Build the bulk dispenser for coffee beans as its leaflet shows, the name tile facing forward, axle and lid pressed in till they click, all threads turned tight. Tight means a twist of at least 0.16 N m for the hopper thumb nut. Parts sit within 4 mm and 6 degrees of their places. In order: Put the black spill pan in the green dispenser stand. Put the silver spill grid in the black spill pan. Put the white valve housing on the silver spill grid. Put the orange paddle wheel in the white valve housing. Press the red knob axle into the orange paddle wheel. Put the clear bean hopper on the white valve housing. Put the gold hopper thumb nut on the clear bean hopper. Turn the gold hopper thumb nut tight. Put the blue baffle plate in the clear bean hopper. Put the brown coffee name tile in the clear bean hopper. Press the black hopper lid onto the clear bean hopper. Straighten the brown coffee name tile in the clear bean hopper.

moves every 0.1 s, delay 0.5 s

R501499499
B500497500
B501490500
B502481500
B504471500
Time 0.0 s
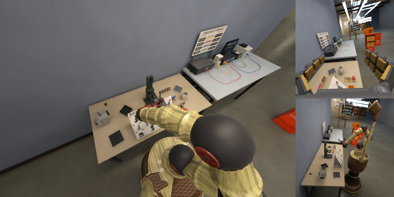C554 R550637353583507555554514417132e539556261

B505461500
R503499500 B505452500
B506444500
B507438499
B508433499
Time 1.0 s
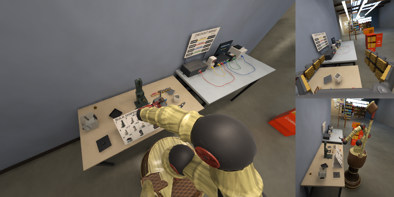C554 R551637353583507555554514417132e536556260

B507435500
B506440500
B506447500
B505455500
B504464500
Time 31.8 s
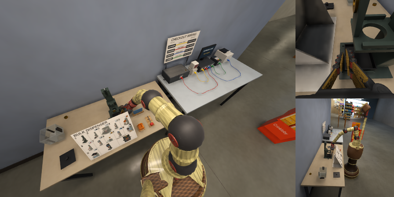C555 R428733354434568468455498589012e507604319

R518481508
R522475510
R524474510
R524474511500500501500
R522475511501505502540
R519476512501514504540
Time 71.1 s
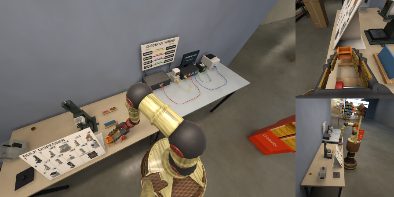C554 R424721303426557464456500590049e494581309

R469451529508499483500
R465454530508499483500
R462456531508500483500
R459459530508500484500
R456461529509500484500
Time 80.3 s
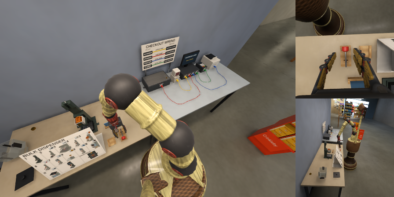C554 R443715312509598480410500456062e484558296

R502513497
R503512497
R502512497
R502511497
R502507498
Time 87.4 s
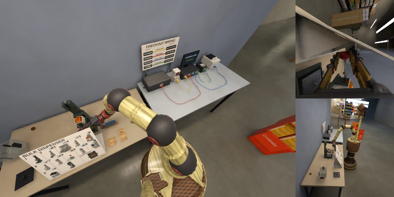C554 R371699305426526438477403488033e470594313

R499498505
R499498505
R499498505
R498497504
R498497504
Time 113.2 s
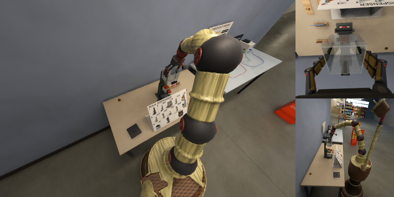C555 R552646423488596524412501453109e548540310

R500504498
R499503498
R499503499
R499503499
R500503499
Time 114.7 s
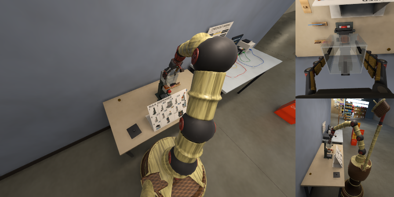C555 R551654424489596524412502453109e548542313

R500503499
R500503498
R500503498
R499503498
R499503499
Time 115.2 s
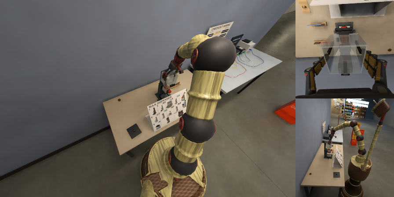C555 R551657424489596524412502453109e548543314

R499503499
R499503499
R499503498
R499503498
R500503498
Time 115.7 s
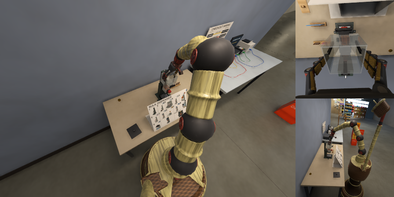C555 R551660424489596524412502453109e549543315

R500504498
R500505498
R500498499
R499498499
hold
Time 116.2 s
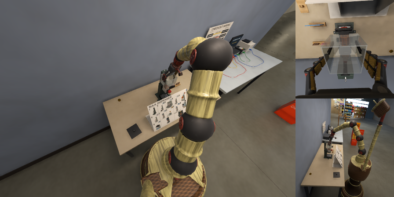C555 R551663424489596524412502453109e549544316

hold
hold
R500498498
R500499498500500500515
hold
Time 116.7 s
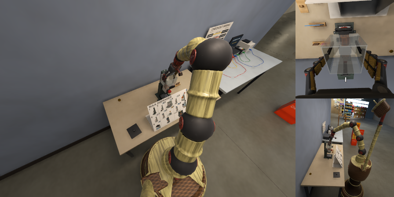C555 R551663424489596524412501453109e549545317

hold
hold
hold
R499498499
hold
hold
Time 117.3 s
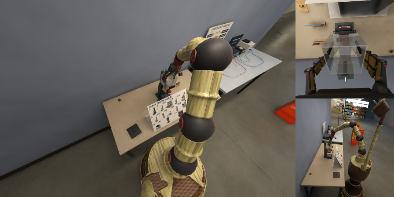C555 R551663424489596524412501453109e549544317

hold
R501490497
R502478494
R503467491
R503464489
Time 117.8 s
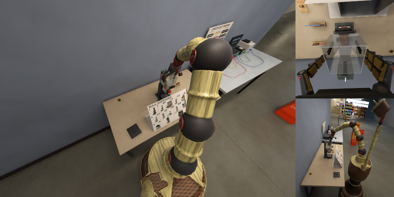C555 R551663424489596524412502453124e549544317

R502464490
R501465491
R492468490
R479472489499499500460
R460486489498498499460
R445502491498497498460
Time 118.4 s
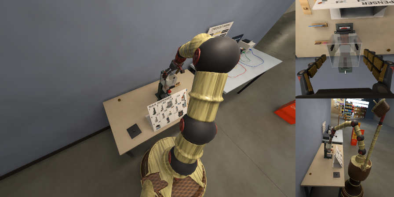C555 R552653421489596525412502453124e548540310

R437517493497497498500
R436523495497497499460
R438526496497496499460
R439527496497496499460
R439528496497496500463
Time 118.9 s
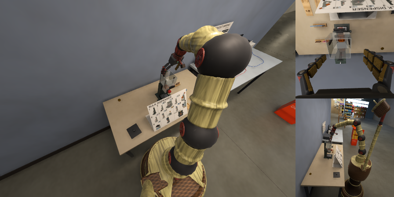C555 R545639417489597524412502452124e545536303

R439530497497497500500
R440531497497497499500
R441532497497496499500
R441532498497496499500
R442533498497497499500
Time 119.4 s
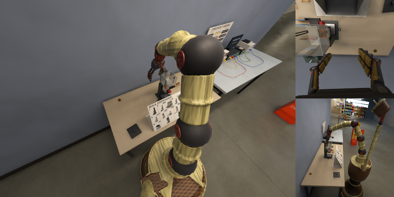C555 R513651415492598518415502447090e534539308

R442534498498497499500
R443534498498496500500
R443534498498496500500
R444535499497496499500
R444537499497497499500
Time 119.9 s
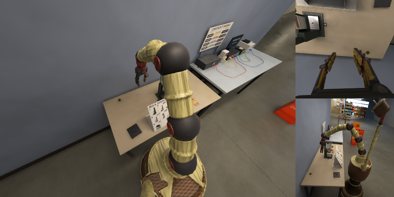C555 R482667414494599511419502442062e519549319

R445538500498497499500
R448538499498497499500
R451538498498496499500
R457538499498497500500
R463539500499498500500
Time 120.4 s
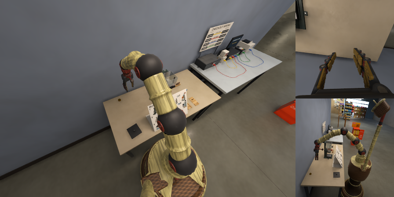C555 R453685414497600506423501437062e501565330

R472533500
R482526499500499501500
R491513500
hold
hold
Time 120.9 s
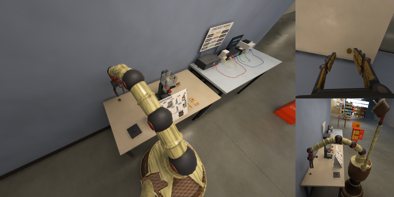C555 R426706414501600501426501433062e483589337

hold
hold
hold
hold
R503497499
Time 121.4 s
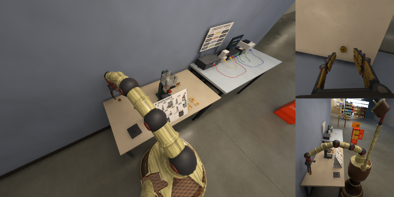C555 R417718413501600500427500432062e477603339

R504497499
hold
hold
hold
R501508500500500500493
R502518501
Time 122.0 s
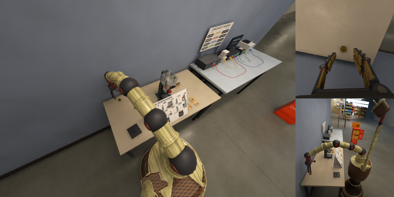C555 R417717414500600500427500432062e477602339

R502527502
R502528503
R501525502
R502519500
R501514499
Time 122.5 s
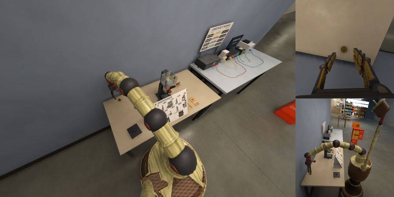C555 R418719414500600500427500432062e477603340

R502512499
R502512499
R502511499
R501506499
hold
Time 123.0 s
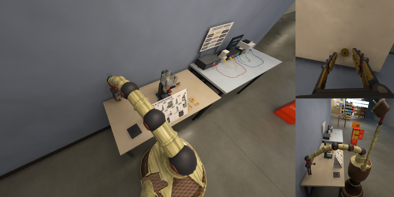C555 R418733415501600499427500432055e476614342

hold
hold
hold
hold
R501498499500500501488
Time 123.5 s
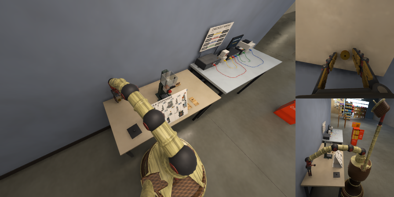C555 R418738416500600500427500432055e476618343

R501497499500500501460
R502497499500500500460
R501497499501500500460
R501498499501500500460
R501498499500500500460
R501498499500500500460
hold
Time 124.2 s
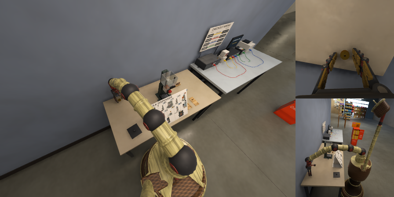C555 R418738416500600500427500432055e476618343

hold
hold
hold
R502496499
R502488499
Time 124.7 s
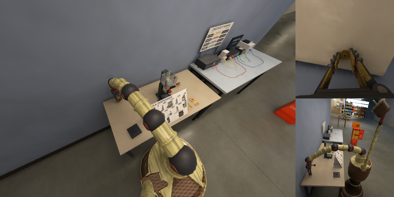C555 R418738416500600500427500432032e476618343

R501479499
R501475499
R502479498
R502486499
hold
